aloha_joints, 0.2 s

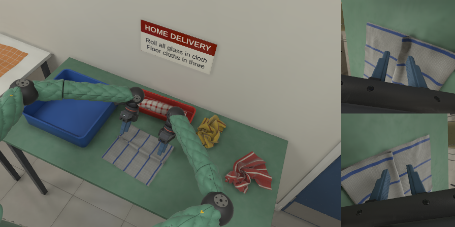R joints 79 34 -91 82 107 -103 -38, 788 -172 919, -54 2 -84, -84 4 54, 33. L joints 83 24 -97 77 110 -99 -39, 798 59 919, -53 2 -85, 85 -3 -53, 32. Torso joints 718. Camera 115 -472 2140, 58 24 -78, 47 -88 8
[1.450, 0.416, -1.690, 1.336, 1.928, -1.734, -0.679, 0.30, 1.382, 0.599, -1.584, 1.425, 1.860, -1.790, -0.671, 0.30, 0.718]

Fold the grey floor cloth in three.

[1.464, 0.421, -1.681, 1.345, 1.911, -1.726, -0.676, 0.30, 1.397, 0.604, -1.575, 1.438, 1.838, -1.779, -0.664, 0.30, 0.718]
